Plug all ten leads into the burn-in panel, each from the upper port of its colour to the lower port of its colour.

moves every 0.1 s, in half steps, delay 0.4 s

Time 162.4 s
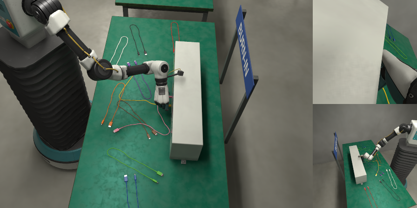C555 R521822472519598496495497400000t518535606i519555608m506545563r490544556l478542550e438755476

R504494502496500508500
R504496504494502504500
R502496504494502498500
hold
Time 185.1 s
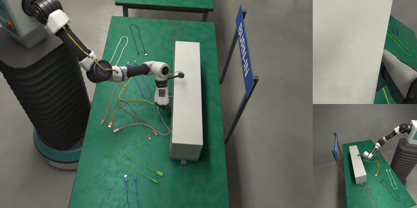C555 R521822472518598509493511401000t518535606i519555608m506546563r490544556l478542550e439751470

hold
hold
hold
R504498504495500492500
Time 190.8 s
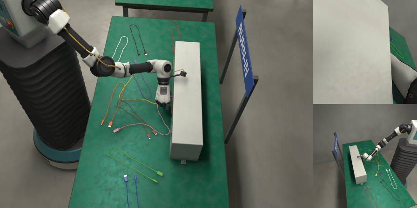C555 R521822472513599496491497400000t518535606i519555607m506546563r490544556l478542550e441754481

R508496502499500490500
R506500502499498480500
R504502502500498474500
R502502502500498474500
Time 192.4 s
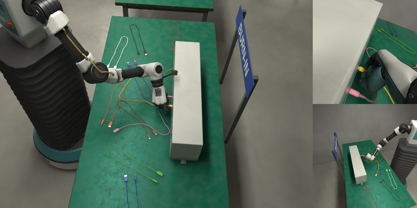C555 R522823472534594495492498400001t519535606i519554607m506546563r490544556l478542550e433757473

hold
hold
R506492502499500510500
R506490502501500516500
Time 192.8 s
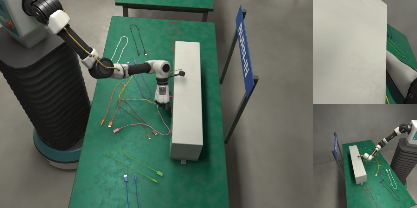C555 R521822472517599497491498400001t519535606i519554607m506546563r490544556l478542550e439754478

R508492504501506510500
R508496504500510496500
R508500504497506482500
R508502500497496476500
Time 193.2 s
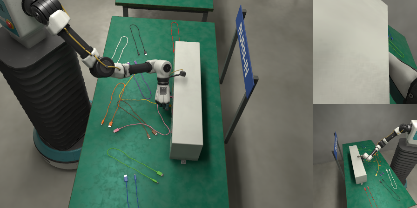C555 R521822472514599497491498400001t519535606i519554607m506546563r490544556l478542550e440754480

R508500498499486486500
R510496497500482498500
R512492501501490512500
R512490503501500518500
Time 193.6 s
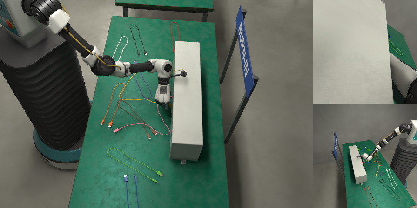C555 R521822473517598495487498401000t518535606i519555607m506546563r490544556l478542550e441754482

R510490507501506510500
R510494507500506496500
hold
hold
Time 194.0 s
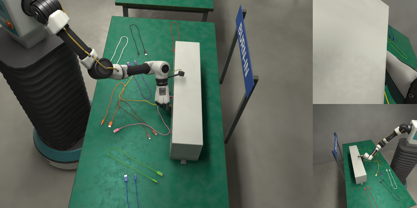C555 R522822472516599497494498400000t518535606i519555607m506546563r490544556l478542550e439755478

hold
R510492505500500508500
R510490505501500514500
R510492507502504508500
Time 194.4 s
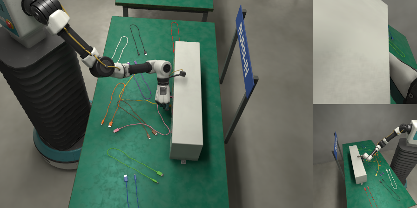C555 R522822472515599497491498400000t518535606i519555607m506546563r490544556l478542550e440754480

R510494507500510496500
R508500504497506484500
R508500502497496478500
R506498500499486486500
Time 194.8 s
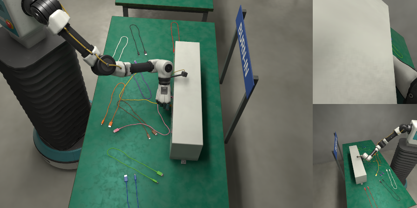C555 R521822472510599497490498401000t518535606i519555607m506546563r490544556l478542550e442754483

R508496498500482498500t504522484i506475480
R508492500501490512500
R508490502501500518500
R508492504501506508500
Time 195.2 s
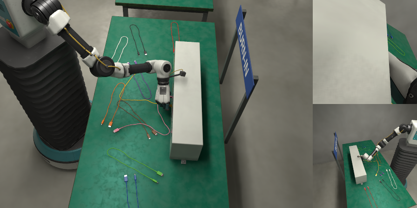C555 R522822472519598495487498401000t518535606i519555607m506546563r490544556l478542550e440755481

R506496506500506496500
hold
hold
hold
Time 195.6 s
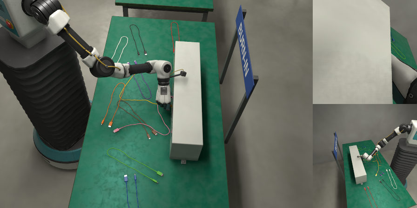C555 R522822472514599497494498400000t518535606i519555608m506546563r490544556l478542550e440754480

R508494504500500504500
R508492504500500508500
R508492504500502504500
R508494504500504498500
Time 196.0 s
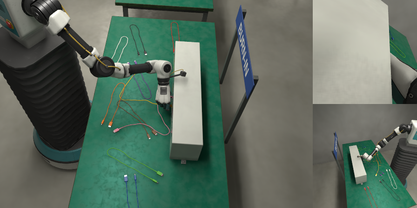C555 R522822472516599497491498400000t518535606i519555608m506546563r490544556l478542550e440754480

R508496504500502492500
R508498504501498488500
R508496502500494492500
R508496502500492498500
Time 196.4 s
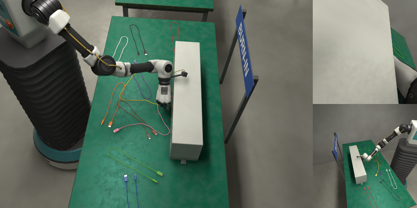C555 R522822472513599496490497401000t518535606i519555608m506546563r490544556l478542550e442754482

R508494502500494506500
R508494504501498508500
R508494504502502504500
R508494504500504498500
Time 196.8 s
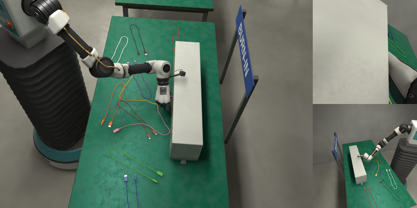C555 R522822472518598496491498400000t518535606i519555608m506546563r490544556l478542550e440755480

hold
hold
R504496504
R500496504
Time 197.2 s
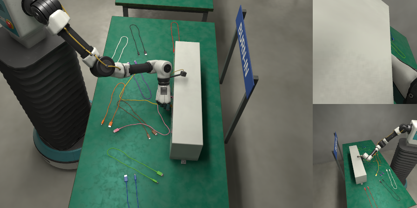C555 R522822472515599497492498400000t518535606i519555608m506546563r490544556l478542550e441754481

R496496504
R492496503
hold
hold
